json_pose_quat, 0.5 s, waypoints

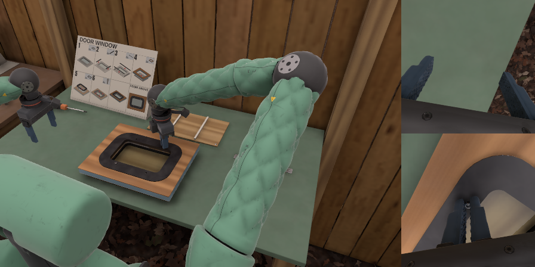R 698 -39 68, 1 0 -100, -83 -56 -1, 7. L 642 395 121, 0 0 -100, -98 22 0, 88. Base. Camera -175 -299 870, 76 11 -64, 14 -99 1
{"right": {"position": [0.698, -0.039, 0.068], "rotation": [0.003, -0.883, 0.470, -0.002], "gripper": 0.007}, "left": {"position": [0.642, 0.395, 0.121], "rotation": [0.002, 0.625, -0.781, -0.001], "gripper": 0.088}, "base": [0.000, 0.000, 0.000]}

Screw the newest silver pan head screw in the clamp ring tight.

{"right": {"position": [0.697, -0.038, 0.067], "rotation": [0.001, -0.683, 0.731, -0.003], "gripper": 0.017}, "left": {"position": [0.642, 0.396, 0.122]}}
